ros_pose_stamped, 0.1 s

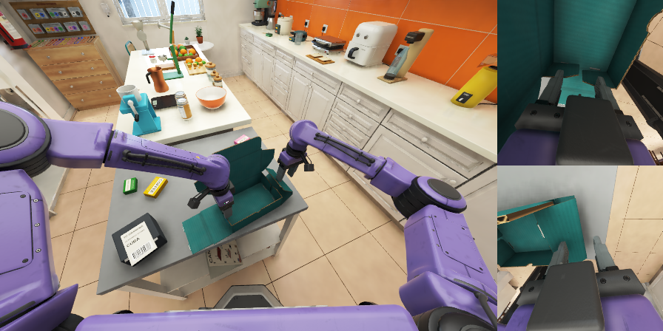R 542 -163 959, -7 12 -99, 48 -87 -14, 50. L 416 81 942, 0 0 -100, -87 -49 0, 62. Base. Head -2 49. Camera 126 -2 1498, 66 -2 -75, -3 -100 0
right_pose: {position: {x: 0.5421, y: -0.1631, z: 0.9591}, orientation: {x: -0.966, y: -0.247, z: 0.016, w: 0.068}}
right_gripper: {position: 0.0499}
left_pose: {position: {x: 0.4161, y: 0.0813, z: 0.9422}, orientation: {x: -0.864, y: 0.503, z: -0.001, w: 0.001}}
left_gripper: {position: 0.0621}
base: {forward: 0.0000, left: 0.0000, turn_left: 0.000}
head: {pan: -0.027, tilt: 0.851}

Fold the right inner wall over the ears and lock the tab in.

right_pose: {position: {x: 0.5263, y: -0.1314, z: 0.9691}, orientation: {x: -0.969, y: -0.248, z: 0.002, w: 0.005}}
right_gripper: {position: 0.0579}
left_pose: {position: {x: 0.4140, y: 0.0814, z: 0.9300}, orientation: {x: -0.866, y: 0.500, z: 0.000, w: 0.000}}
left_gripper: {position: 0.0641}
